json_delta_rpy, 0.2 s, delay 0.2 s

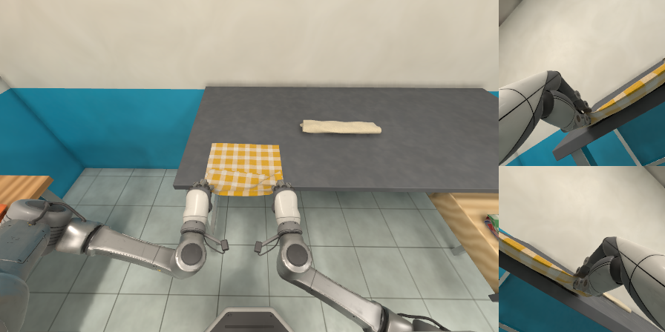R 515 -89 840, 81 1 -59, 59 0 81, 0, tips 17 43 135, 24 57 136, 7 56 136, -11 51 132. L 518 136 839, 81 1 -59, -59 -1 -81, 0, tips 17 -41 135, 26 -56 136, 7 -56 136, -11 -52 132. Base. Head 0 48. Camera 132 0 1388, 67 0 -74, 0 -100 0

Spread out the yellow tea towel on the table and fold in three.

{"right": {"position": {"x": -3.3, "y": 0.2, "z": 16.5}, "rotation": {"roll": 0.0, "pitch": 3.9, "yaw": 0.1}}, "left": {"position": {"x": -3.1, "y": 0.6, "z": 15.7}, "rotation": {"roll": 0.0, "pitch": 4.0, "yaw": -0.1}, "thumb": {"thumb_x": 0.0, "thumb_y": -0.1, "thumb_z": -1.0}}}
